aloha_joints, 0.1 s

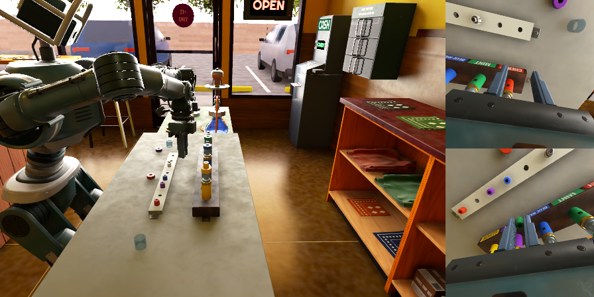R joints 111 17 -112 99 -71 73 92, 422 -27 121, 0 0 -100, 28 96 0, 15. L joints 88 50 -82 113 91 -96 -118, 417 192 130, 0 -1 -100, 2 100 -1, 43. Torso joints 375. Base. Camera 530 -881 506, 3 92 -40, 100 -2 2
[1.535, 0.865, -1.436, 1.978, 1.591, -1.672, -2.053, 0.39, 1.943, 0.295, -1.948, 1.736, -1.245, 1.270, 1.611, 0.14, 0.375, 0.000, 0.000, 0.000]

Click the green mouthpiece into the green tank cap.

[1.483, 1.027, -1.444, 2.110, 1.559, -1.642, -1.938, 0.39, 1.927, 0.180, -1.888, 1.546, -1.210, 1.342, 1.414, 0.00, 0.375, 0.000, 0.000, 0.000]
